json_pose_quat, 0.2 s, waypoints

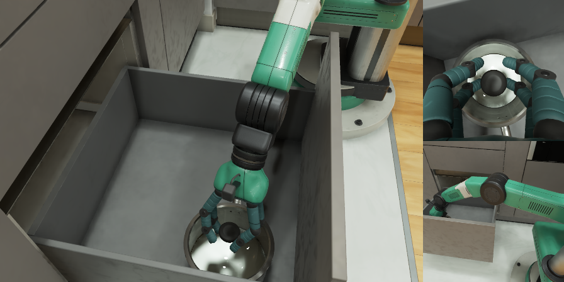R 235 787 144, 12 54 -84, 98 -22 0, 26, tips 18 -21 147, 18 21 147, -18 23 147, -18 -23 147. Camera 195 1094 777, 14 -63 -76, -98 -20 -1
{"arm": {"position": [0.235, 0.787, 0.144], "rotation": [0.179, -0.746, -0.600, -0.224], "gripper": 0.026, "thumb": [0.018, -0.021, 0.147], "index": [0.018, 0.021, 0.147], "middle": [-0.018, 0.023, 0.147], "ring": [-0.018, -0.023, 0.147]}}

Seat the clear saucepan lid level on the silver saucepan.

{"arm": {"position": [0.235, 0.788, 0.144], "rotation": [0.178, -0.747, -0.601, -0.223], "gripper": 0.041, "thumb": [0.018, -0.030, 0.147], "index": [0.018, 0.029, 0.147], "middle": [-0.018, 0.003, 0.138], "ring": [-0.018, -0.003, 0.138]}}
